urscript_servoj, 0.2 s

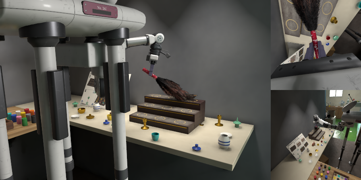R joints -54 113 82 90 71 108 22, 736 82 305, -9 18 -98, -87 -49 -1, 14. Torso joints 639. Base. Camera -481 -642 485, 81 56 -20, 57 -82 -2
servoj([-0.9370, 1.9707, 1.4297, 1.5781, 1.2463, 1.8846, 0.3760])
rq_move(221)
set_torso([0.639])
set_base([0.000, 0.000, 0.0000])

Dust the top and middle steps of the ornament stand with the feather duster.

servoj([-1.0192, 1.9585, 1.4319, 1.5405, 1.2891, 1.8891, 0.5024])
rq_move(255)
set_base([0.000, 0.000, 0.0001])
